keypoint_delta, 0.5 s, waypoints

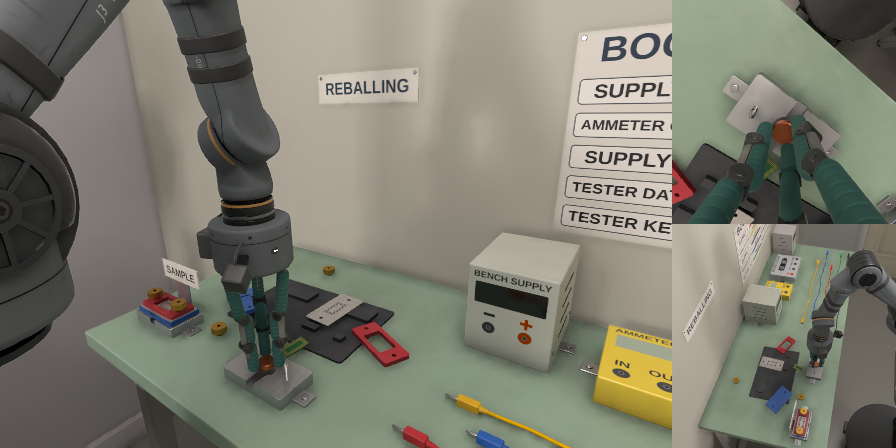R -112 341 474, 0 100 0, -74 0 -68, 23. Base. Camera 384, -1 31 95, 100 4 0

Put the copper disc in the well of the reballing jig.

R500503501497501497503500503 B500500500
